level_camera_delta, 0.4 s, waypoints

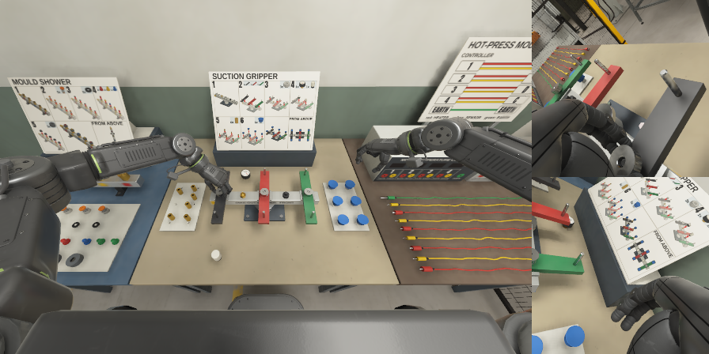R 327 428 381, 0 100 0, -64 0 76, 40, tips 13 13 105, 20 65 106, 5 65 105, -9 34 55, -18 33 50. L -164 531 344, -1 100 0, -94 -1 33, 24, tips 15 -22 104, 20 -58 105, 5 -59 105, -8 -35 48, -18 -34 43. Base. Head 0 52. Camera 649, 0 79 61, 100 0 0

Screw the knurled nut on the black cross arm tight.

R500500499500500500500t500500500i500500500m500500500r500500500l500500500 L501499500501420500506t500503500i500496500m500496500r500501500l500500501 B500500500 E501499
